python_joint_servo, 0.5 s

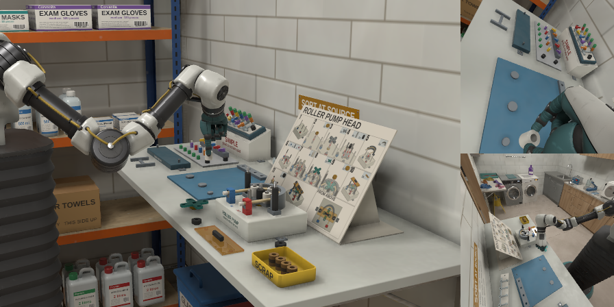R joints 35 35 94 65 -101 -39, 515 -338 147, 0 0 -100, 59 81 0, 7, tips 15 30 124, 16 61 125, 7 44 63, -10 42 57, -22 41 51. Torso joints 433. Base. Camera -451 -1739 554, 58 78 -24, 80 -60 0
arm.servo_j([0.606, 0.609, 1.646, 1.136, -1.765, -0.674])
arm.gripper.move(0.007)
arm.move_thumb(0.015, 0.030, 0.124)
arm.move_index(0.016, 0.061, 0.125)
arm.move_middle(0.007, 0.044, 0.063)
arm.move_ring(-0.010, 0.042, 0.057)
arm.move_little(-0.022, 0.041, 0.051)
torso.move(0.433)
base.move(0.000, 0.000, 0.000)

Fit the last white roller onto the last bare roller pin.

arm.servo_j([0.633, 0.923, 1.376, 1.363, -1.674, -0.847])
arm.gripper.move(0.000)
arm.move_thumb(0.017, 0.044, 0.120)
arm.move_index(0.017, 0.050, 0.120)
arm.move_middle(0.007, 0.045, 0.063)
arm.move_ring(-0.011, 0.043, 0.056)
arm.move_little(-0.021, 0.041, 0.052)
